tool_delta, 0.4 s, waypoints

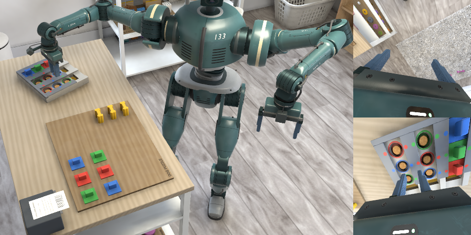R -514 1160 1557, -1 100 1, -65 -1 76, 30. L 358 1005 1041, 0 100 0, 97 0 -26, 110. Base. Camera 2092, 1 67 74, 100 -2 0

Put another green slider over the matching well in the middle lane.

R532349499501500508500 L500500501 B500500500
